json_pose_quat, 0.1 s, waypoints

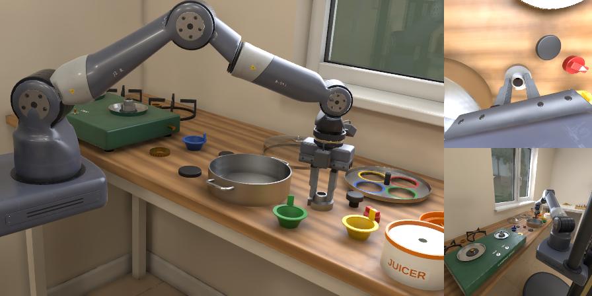R 506 -442 881, 0 0 -100, 34 -94 0, 28. Base. Camera -404 -1068 1350, 65 69 -33, 74 -67 5
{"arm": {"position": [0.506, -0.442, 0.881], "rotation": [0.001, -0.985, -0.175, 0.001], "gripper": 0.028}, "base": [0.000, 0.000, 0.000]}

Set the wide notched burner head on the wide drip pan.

{"arm": {"position": [0.506, -0.441, 0.900], "rotation": [0.000, -0.986, -0.169, -0.001], "gripper": 0.016}, "base": [0.000, 0.001, 0.000]}
